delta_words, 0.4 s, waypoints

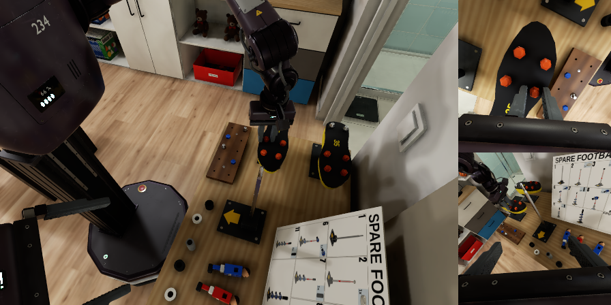R -165 335 85, 68 56 48, 35 33 -88, 110. L 110 519 434, 1 100 0, -100 1 -2, 24. Base. Camera 669, 0 81 59, 100 0 0

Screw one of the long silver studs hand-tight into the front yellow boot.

R right 0 tipaway 0 L left 9 up 27 away 17 tipnear 6 ccw 35 tipright 7 B500500500
